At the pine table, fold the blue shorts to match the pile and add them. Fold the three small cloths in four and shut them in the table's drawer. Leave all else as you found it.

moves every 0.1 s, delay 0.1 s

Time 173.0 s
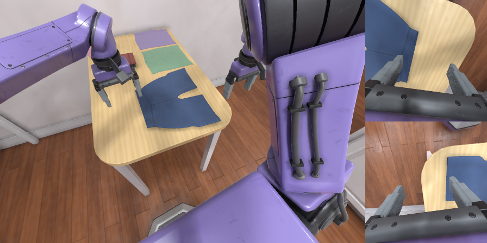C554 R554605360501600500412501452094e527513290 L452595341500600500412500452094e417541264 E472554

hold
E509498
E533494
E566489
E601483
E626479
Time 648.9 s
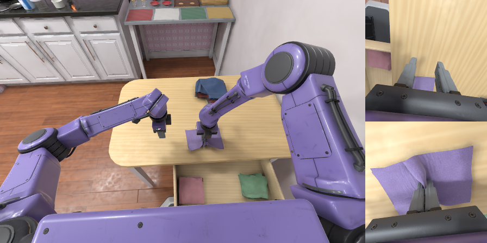C558 R529681336501600500600499506006e556552310 L478657331500600501494499600041e405603290 E497558

R500480499500500501500
R500480499
R500480500
R500483500
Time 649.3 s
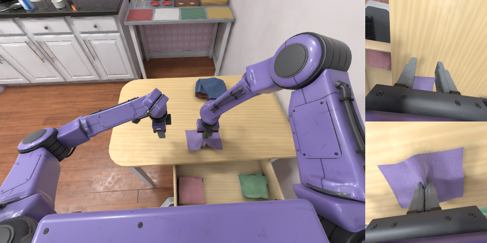C558 R529675336500600501600500506006e558547309 L478657331500600501494499600041e405603291 E497558

R500487500
R500492500
R500496500
hold
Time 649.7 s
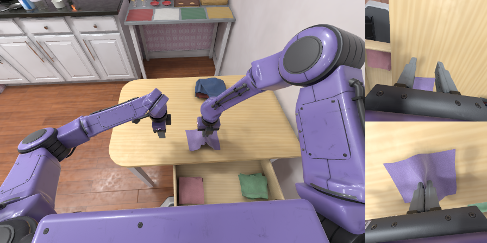C558 R529671336500600501600500506006e560543307 L478657331500600501494499600041e405603290 E497558

hold
hold
hold
hold
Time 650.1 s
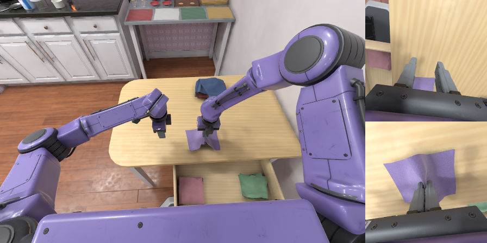C558 R529671336500600500600500506006e560543307 L478657331500600501494499600041e405603290 E497558

hold
hold
hold
hold
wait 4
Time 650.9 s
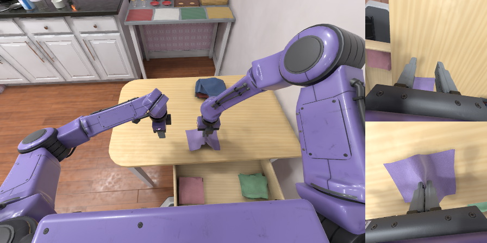C558 R529671336500600500600500506006e560543307 L478657331500600501494499600041e405603290 E497558

hold
hold
hold
hold
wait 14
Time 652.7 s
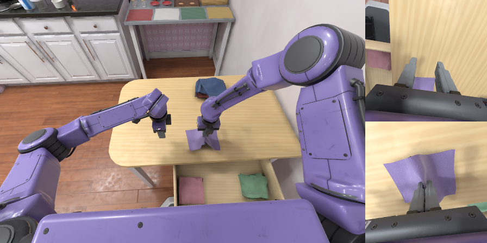C558 R529671336500600500600500506006e560543307 L478657331500600501494499600041e405603290 E497558

hold
hold
hold
hold
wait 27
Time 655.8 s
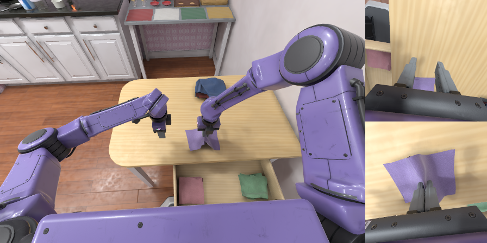C558 R529671336500600500600500506006e560543307 L478657331500600501494499600041e405603290 E497558

hold
hold
hold
hold
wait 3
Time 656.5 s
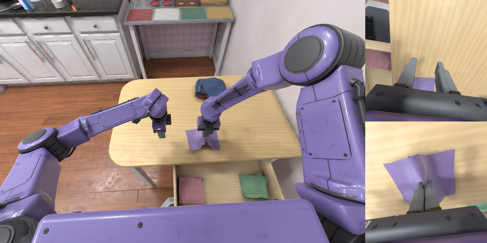C558 R529671336500600500600500506006e560543307 L478657331500600501494499600041e405603290 E497558

hold
hold
hold
hold
hold
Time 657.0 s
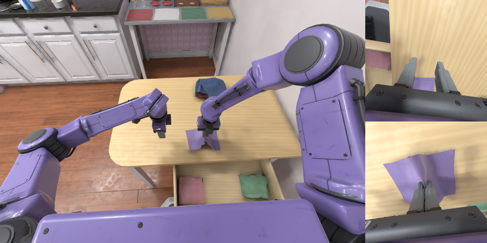C558 R529671336500600500600500506006e560543307 L478657331500600501494499600041e405603290 E497558

hold
hold
hold
hold
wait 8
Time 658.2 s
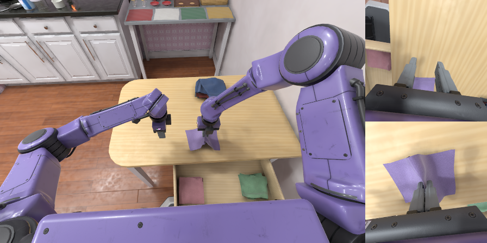C558 R529671336500600500600500506006e560543307 L478657331500600501494499600041e405603290 E497558

hold
hold
hold
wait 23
R500492500
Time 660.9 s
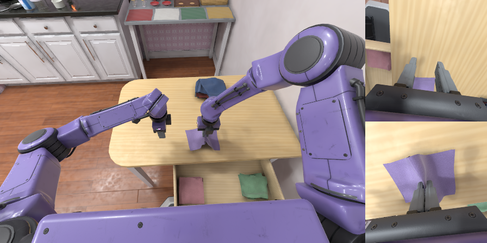C558 R529671336500600500600500506006e560543307 L478657331500600501494499600041e405603290 E497558

R500484500
R500477500
R499476499
R499483499
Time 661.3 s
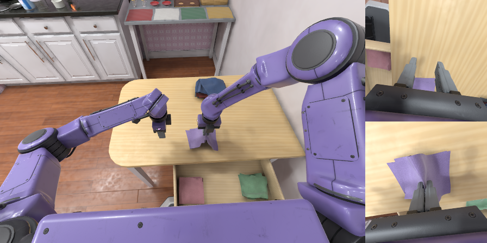C558 R529666336500600501600500506006e561541306 L478657331500600501494499600041e405603290 E497558

hold
R500497500
hold
hold
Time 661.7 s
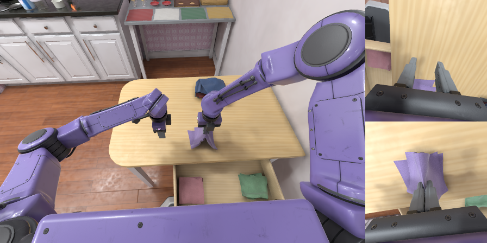C558 R529663336500600500600500506006e562538304 L478657331500600501494499600041e405603290 E497558

hold
hold
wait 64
R500503500
R500507500
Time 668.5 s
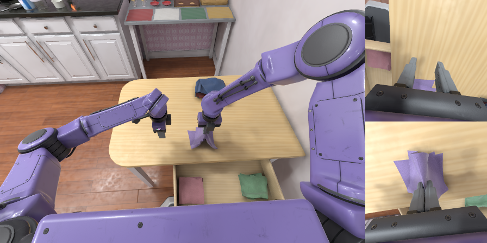C558 R529663336500600500600500506006e562538304 L478657331500600501494499600041e405603290 E497558

R500512500
R500517500
R500520500
R500521500
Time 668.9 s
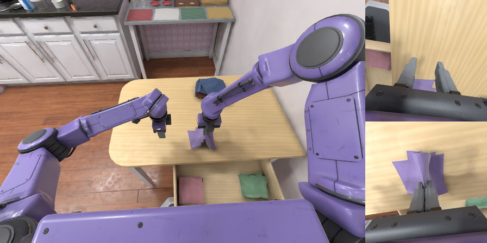C558 R529666336500600500600500506006e562540305 L478657331500600501494499600041e405603290 E497558

R500521500
R500521500
R501521500
R501521500
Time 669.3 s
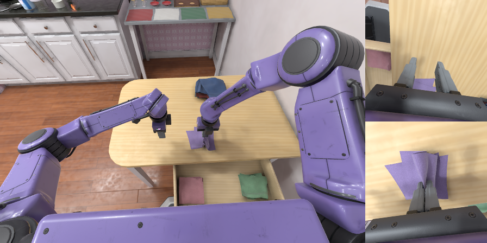C558 R529673336500600500600500506006e559545308 L478657331500600501494499600041e405603290 E497558

R500518500
R500515500
R500512500
R500511500500500500510
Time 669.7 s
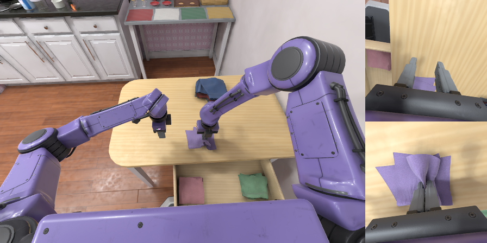C558 R529679336500600500600500506006e558549309 L478657331500600501494499600041e405603290 E497558

hold
R500506500500500500516
R500504500
R500503500500500500516
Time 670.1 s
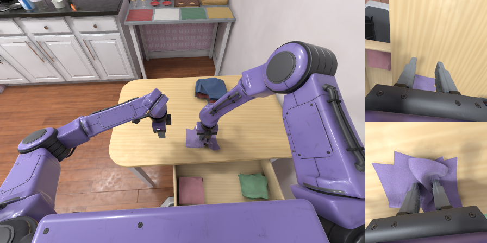C558 R529682336500600500600500506032e557552310 L478657331500600501494499600041e405603290 E497558

hold
R501502500500500500516
hold
R501502500500500500516
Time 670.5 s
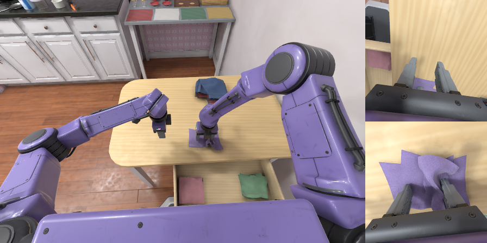C558 R529682336500600500600500506064e557552310 L478657332500600501494499600041e405603291 E497558

hold
hold
hold
hold
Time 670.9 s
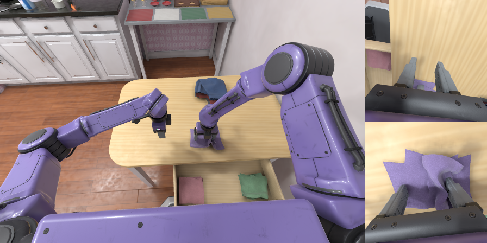C558 R529682336500600501600500506080e556552310 L478657332500600501494499600041e405603291 E497558

hold
R501494500500500501497 L502500500
R501486500 L504500500500500500497
R501475500 L508501500
R500467499500499500497 L512502500
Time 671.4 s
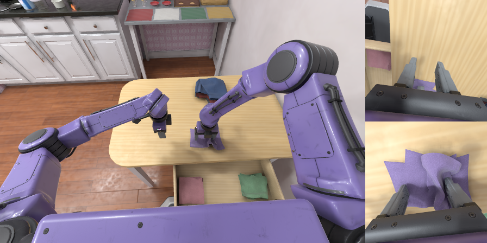C558 R529680336500600501600500506077e557551310 L479657331500600500494499600038e405603290 E497558

R499468499 L516503499
R500474498499500500484 L520504499500500500495
R506484497 L525506499
R513491495499500500483 L530509499500500500497
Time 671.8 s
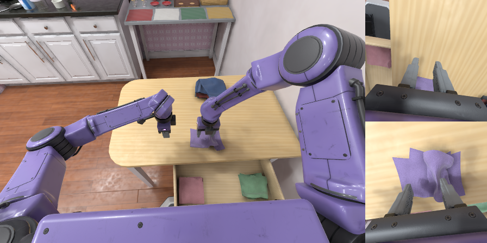C558 R529671336500600501600500506058e560543307 L484658331500600500494500600033e409604292 E497558

R522496491 L537512498
R530498487500500500483 L542515497500500500497
R535498485 L544518497
R536499484500500500485 L544519497500500499497
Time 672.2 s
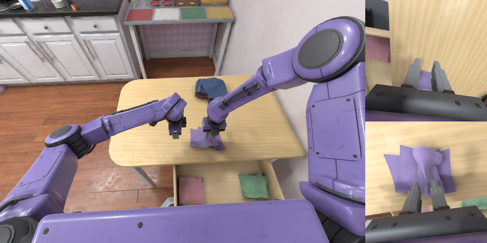C558 R536669333500600500600500506024e564540306 L495662331499600500494500600027e418606295 E497558

R532499487 L541520498
R527501490 L536521498
R518504495 L529522499
R513510497 L524522500
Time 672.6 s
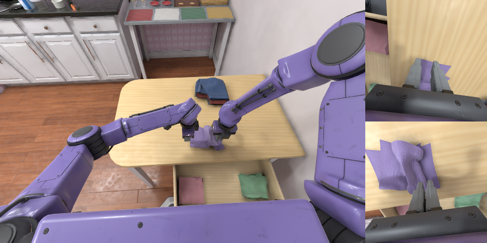C558 R546669329500600500600500506008e569537304 L508668330500600500494500600024e430610297 E497558

R508518499 L519523501
R506525500 L516523501
R504526500 L512521501
R502523500 L508517501
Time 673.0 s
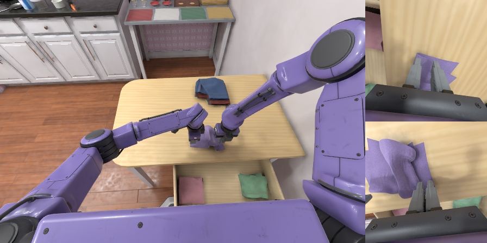C558 R549675329500600500600500506008e570540305 L514676331500600500494500600024e438613295 E497558

R501519500 L504515500
R500516500 L501514500
R500513500 L500512500
R500510500 L500510500
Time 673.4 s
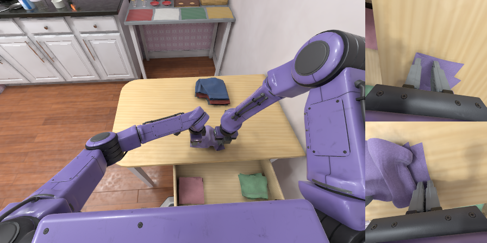C558 R549681329500600500600500506008e568546308 L516681331500600500494500600024e441615294 E497558

hold
R500503500500500500497
L500501500500500500497
R500501500500500500508
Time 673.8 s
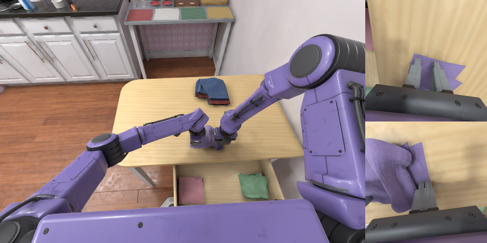C558 R549683329500600500600500506000e567548309 L516683331500600500494500600024e441616293 E497558

hold
R500501500
R500501500500500500497
hold
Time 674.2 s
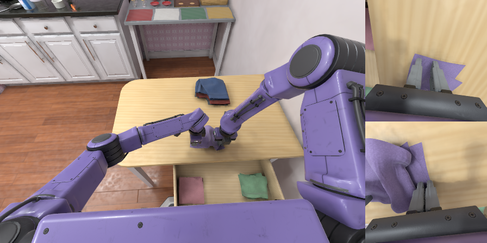C558 R549683329500600500600500506007e567548309 L516683331500600500494500600021e441616294 E497558

hold
R500501500500500500508
hold
hold
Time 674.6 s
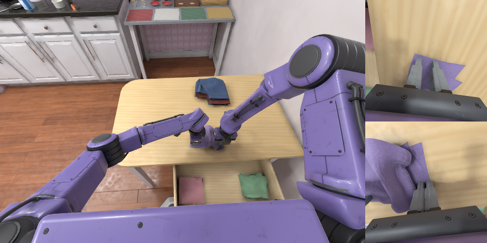C558 R549683329500600500600500506006e567548309 L516683331500600500494500600021e441616294 E497558

hold
R502501500 L498501499
R504501501 L495501498
R507501501 L491501497
R510501502 L488500496
R513501502 L486501496
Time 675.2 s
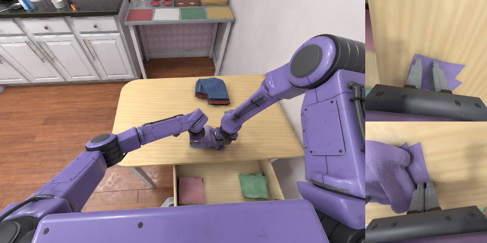C558 R550683329500600500600500506006e568548309 L515683330500600500494500600021e440616293 E497558

R514501503 L486501496
R514501503 L485501496
R514501503 L485501496
R514501502 L485500495
